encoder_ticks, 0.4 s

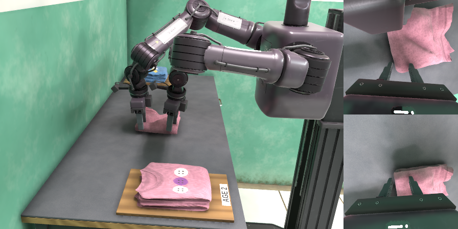R joints 111 2 -132 73 -67 32 -21, 544 -82 818, -7 -15 -99, -3 -99 16, 44. L joints 98 8 -102 98 -67 0 165, 431 -81 818, 10 -18 -98, -27 -95 15, 44. Torso joints 619. Base. Camera 374 1083 1317, 5 -93 -37, -100 -6 3
3311,2068,549,2873,1283,2417,1805,44,3162,2142,882,3160,1284,2051,3923,44,619,0,0,2048

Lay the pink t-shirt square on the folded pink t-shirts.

3293,2066,545,2867,1292,2404,1808,44,3146,2137,871,3152,1295,2037,3916,44,619,0,0,2048
